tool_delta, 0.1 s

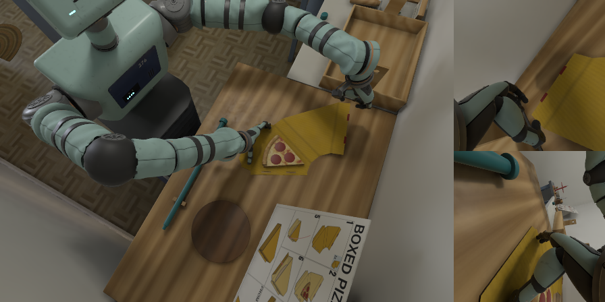R 56 730 301, 39 90 -18, 46 -2 89, 81, tips 13 -31 89, 18 110 90, 4 111 91. L 335 652 406, -17 96 24, -90 -24 36, 25, tips 13 -13 91, 13 -65 92, 5 -36 62. Base. Camera 1548, -7 93 36, 100 8 0

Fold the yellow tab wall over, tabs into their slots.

R501499509499500499500t500503502i504497502m500500500 L499493511492513493500t500500500i500500500m500500500 B500500500
